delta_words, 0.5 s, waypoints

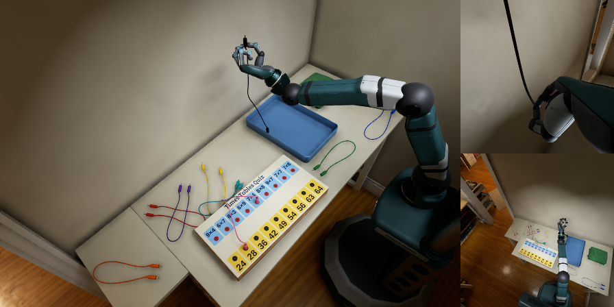R 3 561 893, -21 -71 68, -95 -2 -31, 1, tips 15 35 106, 19 58 109, 6 45 63. Base. Camera 1098, -6 79 61, 100 8 0

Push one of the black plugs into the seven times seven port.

R right 3 down 30 near 8 tipaway 0 close 1t503517488i504482487m500500500
